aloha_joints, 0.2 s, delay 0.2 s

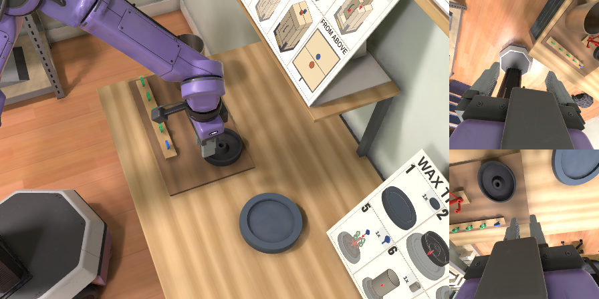R joints 148 6 -42 104 37 -59 -16, 410 -512 153, 0 0 -100, -37 -93 0, 24. L joints 128 5 75 76 94 110 -149, 462 -52 309, 0 0 -100, 0 -100 0, 94. Torso joints 730. Base. Camera 30 -946 1010, 39 39 -84, 71 -71 0
[2.233, 0.095, 1.314, 1.334, 1.633, 1.913, -2.605, 1.00, 2.585, 0.111, -0.727, 1.811, 0.647, -1.021, -0.283, 0.26, 0.730, 0.000, 0.000, 0.000]

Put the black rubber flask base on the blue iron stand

[2.233, 0.095, 1.313, 1.334, 1.634, 1.914, -2.606, 1.00, 2.520, 0.161, -0.712, 1.781, 0.646, -0.953, -0.295, 0.26, 0.730, 0.000, 0.000, 0.000]
